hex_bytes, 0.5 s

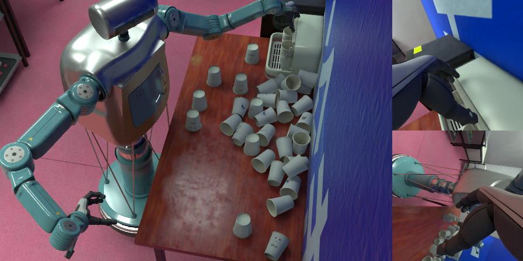R -322 1341 750, 68 64 36, -51 7 86, 84, tips 15 -3 125, 21 96 126, 4 97 126. L 400 1379 1703, 43 90 -9, -29 5 -95, 80, tips 15 1 125, 21 -94 125, 4 -94 126. Base. Camera 1614, -2 78 62, 100 3 0

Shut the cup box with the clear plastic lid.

8008008008008008001F780080080080080080080080080081081C8578187CF807296800800800800800800800800800800800800
